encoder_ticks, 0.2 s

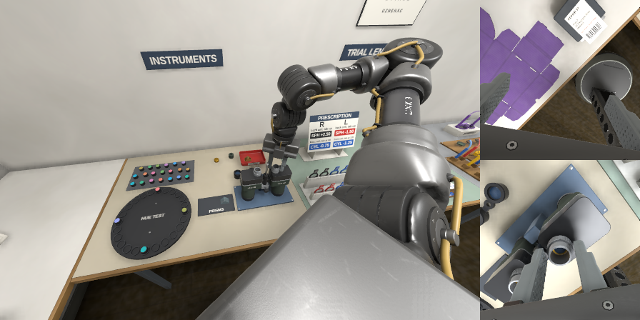R joints 135 67 -130 138 -79 13 -145, 349 -413 1036, 0 0 -100, -85 -52 0, 33. L joints -3 142 2 102 -73 50 112, 372 529 1269, 0 0 -100, 0 -100 0, 110. Torso joints 764. Base. Head -39 44. Camera 114 -52 1463, 56 -45 -70, -63 -78 0
3584,2808,565,3614,1146,2191,395,33,2015,3666,2074,3205,1216,2618,3324,110,764,0,0,2048,1605,2549

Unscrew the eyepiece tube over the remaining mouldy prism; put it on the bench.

3586,2809,568,3614,1143,2195,469,39,2015,3666,2074,3205,1216,2618,3324,110,764,0,0,2048,1606,2549
